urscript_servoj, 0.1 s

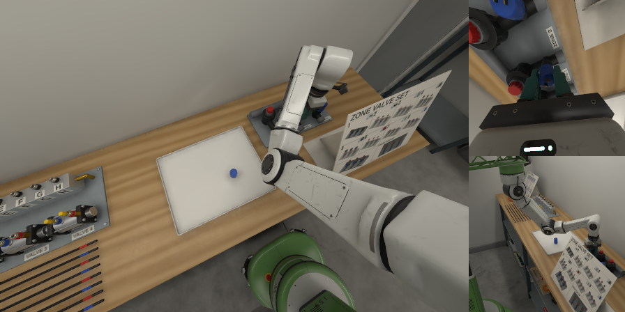R joints -7 31 49 92 -24 -111 -120, 721 -272 92, 0 0 -100, -95 31 0, 29. Torso joints 594. Base. Head -28 68. Camera 492 168 629, 33 -18 -93, -47 -88 0
servoj([-0.1160, 0.5328, 0.8536, 1.6091, -0.4256, -1.9459, -2.0867])
rq_move(176)
set_torso([0.594])
set_base([0.000, 0.000, 0.0000])
set_head([-0.4895, 1.1871])

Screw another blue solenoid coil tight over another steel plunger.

servoj([-0.1679, 0.5964, 0.9760, 1.5890, -0.5079, -1.9088, -1.6527])
rq_move(255)
set_base([0.000, 0.000, -0.0003])
set_head([-0.4897, 1.1850])
